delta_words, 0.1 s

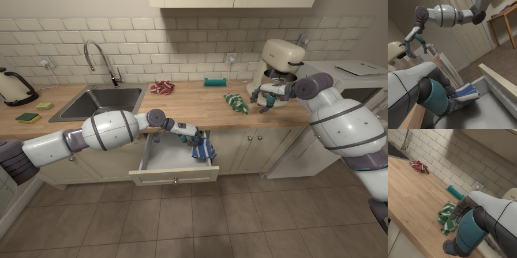R 349 406 589, -9 97 24, -33 -25 91, 56, tips 21 20 153, 30 97 155, 6 96 155. L 0 558 442, 30 95 3, -95 30 -7, 0, tips 21 -46 153, 30 -65 155, 6 -63 154. Base. Head -5 45. Camera 1448, 0 71 71, 100 0 0

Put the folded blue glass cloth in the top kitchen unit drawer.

R right 0 open 1t500501500i500500500m500500500 L left 7 down 3 tipaway 0t502485495i500510496m500504498 B500500500
